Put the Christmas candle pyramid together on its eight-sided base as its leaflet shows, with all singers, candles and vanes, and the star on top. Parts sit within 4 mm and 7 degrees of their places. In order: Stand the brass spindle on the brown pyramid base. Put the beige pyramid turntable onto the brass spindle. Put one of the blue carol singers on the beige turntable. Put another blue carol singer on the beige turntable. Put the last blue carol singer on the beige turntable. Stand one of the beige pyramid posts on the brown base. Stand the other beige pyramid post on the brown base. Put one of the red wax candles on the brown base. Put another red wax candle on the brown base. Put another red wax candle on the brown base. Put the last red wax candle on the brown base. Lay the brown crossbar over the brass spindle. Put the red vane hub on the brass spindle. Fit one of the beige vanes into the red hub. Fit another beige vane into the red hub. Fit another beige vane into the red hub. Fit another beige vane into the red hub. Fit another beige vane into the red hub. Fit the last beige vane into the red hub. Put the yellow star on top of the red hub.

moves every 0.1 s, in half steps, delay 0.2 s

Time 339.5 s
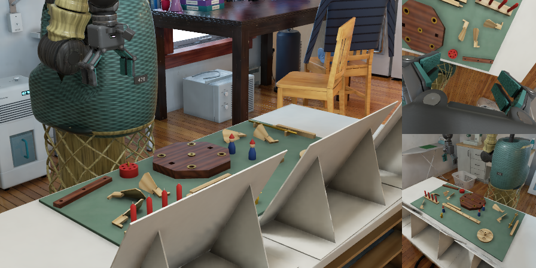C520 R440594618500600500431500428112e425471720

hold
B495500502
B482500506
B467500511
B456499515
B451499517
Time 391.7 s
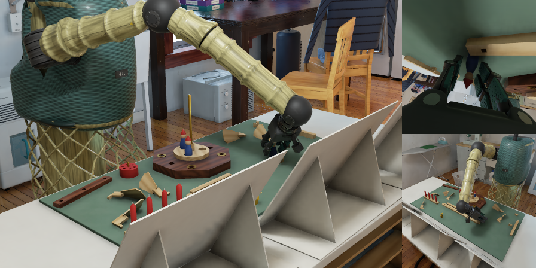C520 R556664672482571569404502473038e473559676

hold
hold
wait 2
R498500501500500500490
hold
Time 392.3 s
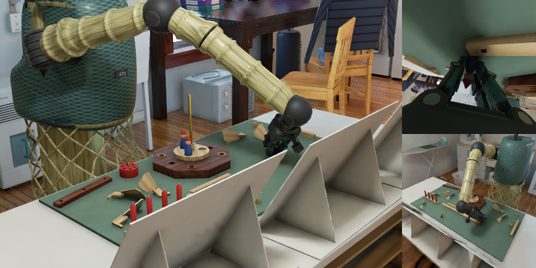C520 R556664672482571569404502473023e473559676

hold
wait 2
R491486499497494499500
R480472499494486496500
R458468498491470493500
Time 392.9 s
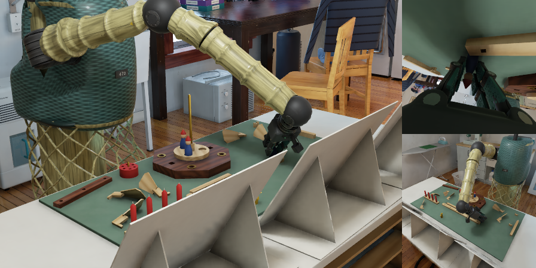C520 R556664672482571569404502473023e473559676

R439474495488456492500
R432480493488448492500
R434482493489444494500
R437484494490442496500
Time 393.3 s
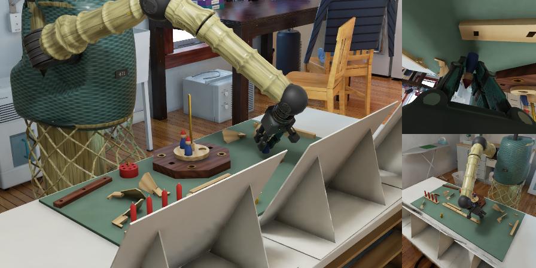C520 R549659672475575562409504459023e470548679

R439486493490440498500
R440488492492440501500
R440488492493440503500
R441488494496442506500
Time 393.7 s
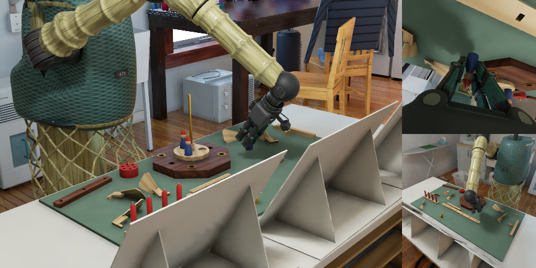C520 R534655670456581539437503422023e469537686

R439488493498442510500
R437490494498442512500e491466525
R437488494501444513500e482468508
R439490493502448514500e482472509
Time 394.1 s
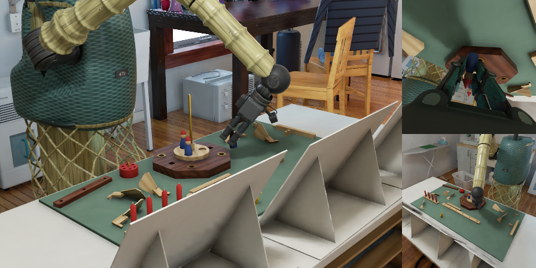C520 R521653668442580514476499403023e467528694

R441492494502454514500
R446494496502464514500
R454496498501474513500
R464502497500486506500
